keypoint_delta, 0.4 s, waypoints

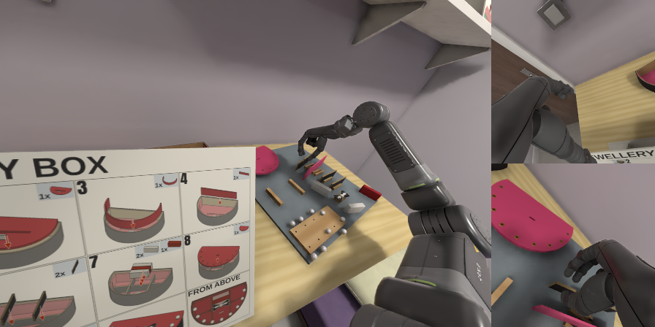R 287 288 505, -1 100 0, -65 0 76, 19, tips 15 29 125, 24 63 125, 6 64 126, -10 40 66, -21 40 59. L -283 -18 137, 0 100 0, 60 0 -80, 96, tips 15 12 123, 23 -106 124, 6 -106 125, -10 -40 67, -21 -39 60. Base. Head -38 22. Camera 387, 12 59 80, 98 -20 0

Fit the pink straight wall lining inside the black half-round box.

R578507530506501498494501500t500500500i500500500m500500500r500500499l500500500 L500500500500500500500500500t500500500i499500500m500500500r500500500l500500500 B500500500
